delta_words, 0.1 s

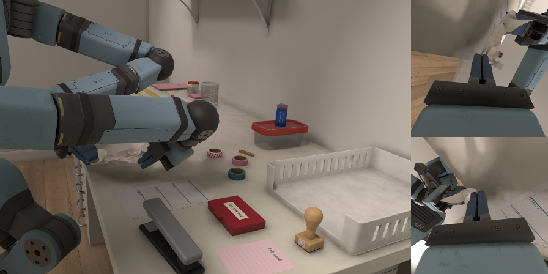R -114 295 696, -65 68 33, 60 73 -32, 2. L -244 296 703, 76 52 -39, 45 -86 -24, 2. Camera 341, 2 32 95, 100 -6 0

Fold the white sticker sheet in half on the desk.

R right 13 up 2 near 1 cw 1 tipright 1 close 2 L left 8 cw 1 tipleft 1 close 1
